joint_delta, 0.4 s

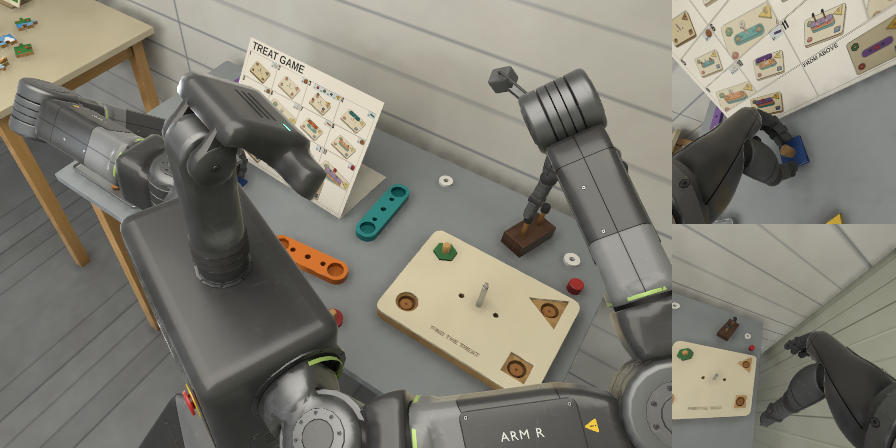R joints 115 34 -73 102 -99 101 -114, 454 -112 459, 0 0 -100, 100 0 0, 96, tips 15 -12 123, 21 106 124, 4 106 125, -13 107 122, -28 104 102. L joints 84 117 -123 113 30 -27 68, 213 587 28, 0 0 -100, -85 -53 0, 31, tips 15 -24 125, 24 -70 126, 6 -70 125, -10 -40 66, -21 -39 60. Torso joints 326. Base. Camera -97 -394 1010, 35 55 -76, 85 -53 1

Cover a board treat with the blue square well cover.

L500500501500501500500487t500493500i500508500m500505500r500500500l500500500 B500500500
